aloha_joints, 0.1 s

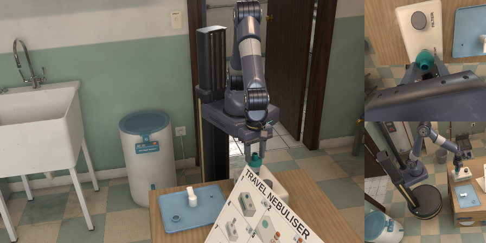R joints 33 37 89 0 54 155, 438 -239 150, 0 0 -100, -14 -99 0, 48. Torso joints 530. Base. Camera 1190 -926 834, -78 42 -47, 51 86 -7
[0.568, 0.638, 1.561, 0.007, 0.941, 2.708, 0.43, 0.530, 0.000, 0.000, 0.000]

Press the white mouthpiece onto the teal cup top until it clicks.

[0.566, 0.634, 1.561, 0.007, 0.946, 2.708, 0.45, 0.530, 0.000, 0.000, 0.001]
